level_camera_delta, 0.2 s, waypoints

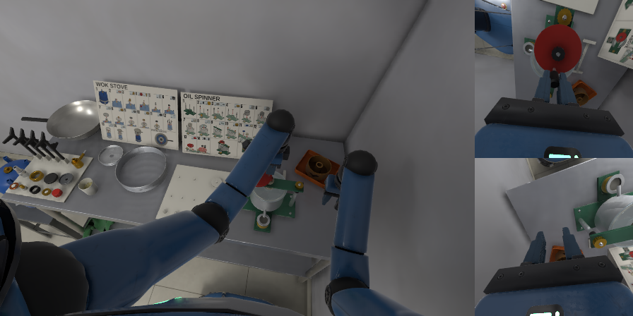R 318 724 340, 0 100 0, -96 0 27, 35. L 116 680 446, 0 100 0, 15 0 99, 18. Base. Camera 951, 0 81 58, 100 0 0

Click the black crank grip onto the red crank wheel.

R500500500 L500505500500500500482 B500500500
